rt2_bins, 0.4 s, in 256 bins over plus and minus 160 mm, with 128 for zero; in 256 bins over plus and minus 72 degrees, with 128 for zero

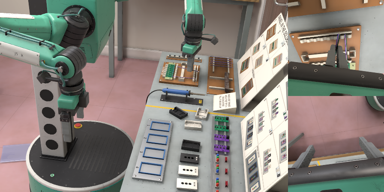R 208 -661 928, 0 0 -100, 0 100 0, 110. L 520 -23 831, 1 0 -100, -29 -96 0, 5. Base. Camera 542 -1580 1621, -12 85 -52, 99 16 3

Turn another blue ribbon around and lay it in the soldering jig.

0 128 128 128 128 128 128 0 120 121 117 128 128 151 240 128 128 128
